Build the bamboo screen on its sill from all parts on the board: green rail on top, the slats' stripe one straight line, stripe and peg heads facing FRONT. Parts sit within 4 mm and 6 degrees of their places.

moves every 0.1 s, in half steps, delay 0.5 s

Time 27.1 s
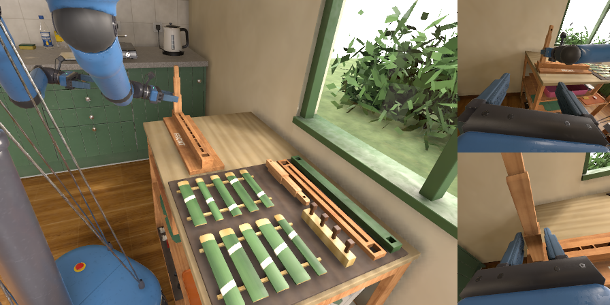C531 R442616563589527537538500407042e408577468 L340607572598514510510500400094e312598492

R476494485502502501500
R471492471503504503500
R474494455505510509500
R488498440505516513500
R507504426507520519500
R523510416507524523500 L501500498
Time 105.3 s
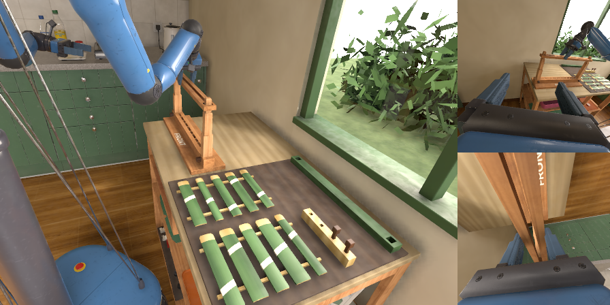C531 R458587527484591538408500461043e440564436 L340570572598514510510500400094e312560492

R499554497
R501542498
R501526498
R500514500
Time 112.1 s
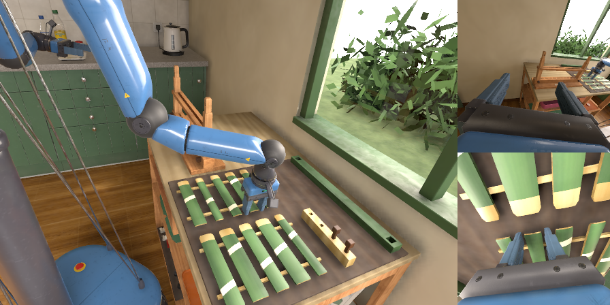C531 R526646404493598516408500462043e452569397 L340570571598514510510500400094e312560492

hold
hold
hold
hold
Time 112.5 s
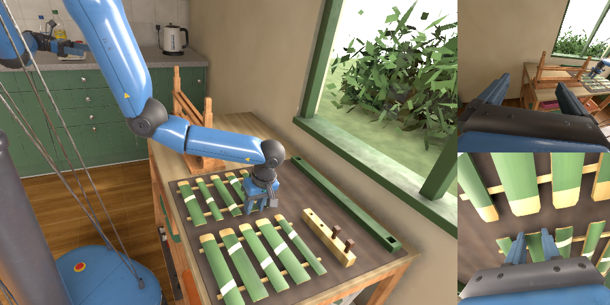C531 R526646404493598516407500462032e452569397 L340570571598514510510500400094e312560492

R500500500
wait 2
R500492500
R501482503
R502470510496496498500
R503456521494494495500
R508446541488490492500
R511440558483484488500
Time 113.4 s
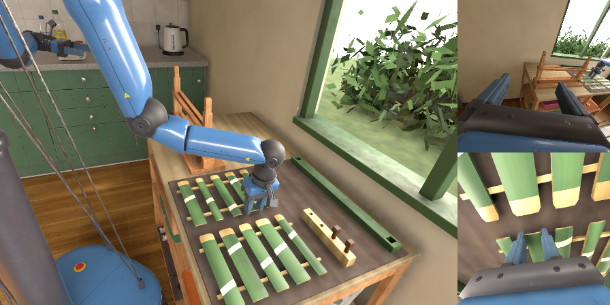C531 R526646404493598516407500462032e452569397 L340570571598514510510500400094e312560492

R512440571481482485500
R510440579480480482500
R508440583482480481500
R508442585485480480500
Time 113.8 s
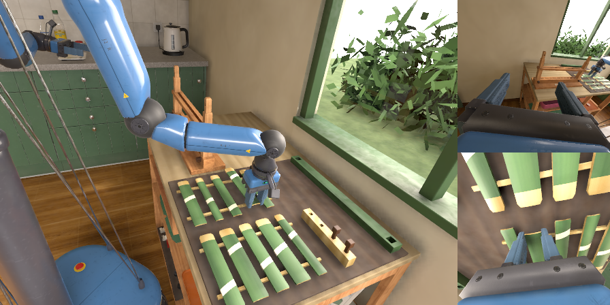C531 R526639406495599513408501460032e450570399 L340570571598514510510500400094e312560492

R502442587485480480500
R500444588486480478500
R497446589487478476500
R492444589488478477500
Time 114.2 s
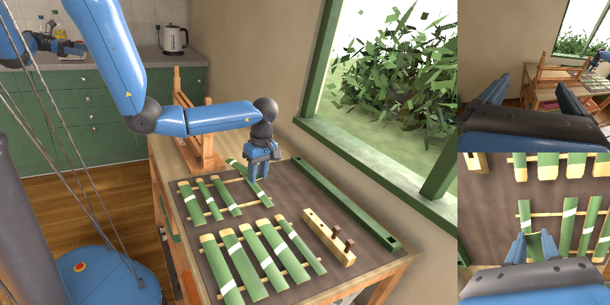C531 R529626421506600498415504448032e448570404 L340570571598514510510500400094e312560492

R488444589488480477500
R484446589491480476500
R479448589491478476500
R475446588491478476500
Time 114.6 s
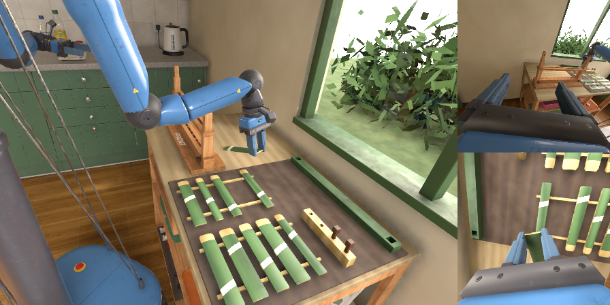C531 R529613441523597488425510434032e447570410 L340570571598514510510500400094e312560492

R472446586491480476500
R467446586494480475500
R462446584494480475500
R458446582494480475500
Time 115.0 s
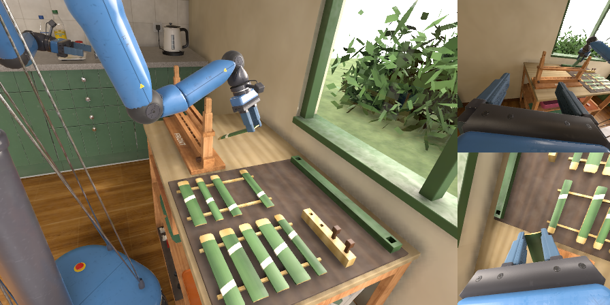C531 R527600461543589485439516422032e445569417 L340570572598514510510500400094e312560492

R454448582494480475500
R450448581494480475500
R445448576496480476500
R442448575496480476500
